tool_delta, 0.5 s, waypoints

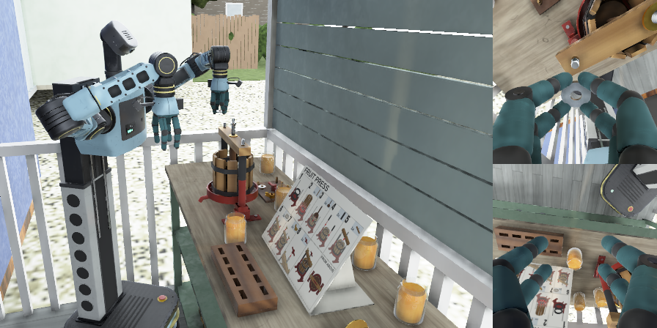R -225 353 1159, 0 100 0, -44 0 90, 57, tips 19 -37 131, 19 37 132, -19 36 131, -19 -36 131. L -99 369 1660, 0 100 0, -20 0 -98, 5, tips 19 11 130, 19 -10 130, -19 -12 130, -19 14 130. Base. Camera 742, 1 34 94, 100 -2 0

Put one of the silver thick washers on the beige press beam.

R500500500500500500499t500500500i500500500m500500500r500500500 L518500529500500500495t499495499i500510495m500511496r500488496 B500500500
